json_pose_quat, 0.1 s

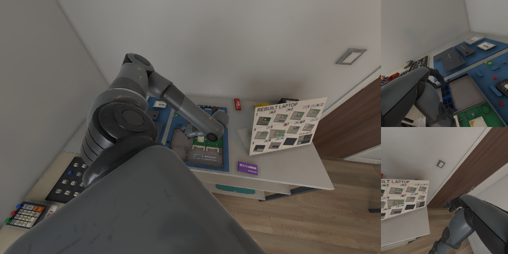R 581 -241 495, 0 0 -100, 100 0 0, 96, tips 17 -13 122, 29 106 123, 6 107 125, -18 107 121. L 356 323 133, 9 16 -98, 73 -68 -4, 36, tips 17 -11 114, 27 -82 115, 6 -45 63, -14 -43 56. Base. Head 48 55. Camera 99 54 730, 39 43 -82, 74 -68 0
{"right": {"position": [0.581, -0.241, 0.495], "rotation": [0.000, -0.707, -0.707, 0.000], "gripper": 0.096, "thumb": [0.017, -0.013, 0.122], "index": [0.029, 0.106, 0.123], "middle": [0.006, 0.107, 0.125], "ring": [-0.018, 0.107, 0.121]}, "left": {"position": [0.356, 0.323, 0.133], "rotation": [0.055, -0.914, -0.395, -0.075], "gripper": 0.036, "thumb": [0.017, -0.011, 0.114], "index": [0.027, -0.082, 0.115], "middle": [0.006, -0.045, 0.063], "ring": [-0.014, -0.043, 0.056]}, "base": [0.000, 0.000, 0.000], "head": [0.829, 0.954]}

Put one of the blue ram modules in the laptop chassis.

{"right": {"position": [0.582, -0.241, 0.495]}, "left": {"position": [0.342, 0.281, 0.150], "rotation": [0.035, -0.912, -0.401, -0.079], "gripper": 0.021, "thumb": [0.018, -0.021, 0.113], "index": [0.026, -0.071, 0.113], "ring": [-0.013, -0.043, 0.056]}, "head": [0.828, 0.954]}
